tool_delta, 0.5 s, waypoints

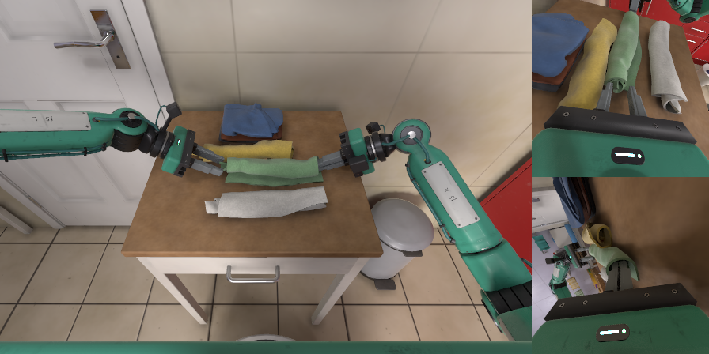R 130 478 435, -86 51 7, 50 86 -8, 2. L -118 473 431, 83 56 4, 5 0 -100, 29. Base. Head 0 50. Camera 1306, 0 77 64, 100 0 0

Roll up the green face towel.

R500500500500500500498 L502501502500501500471 B500500500
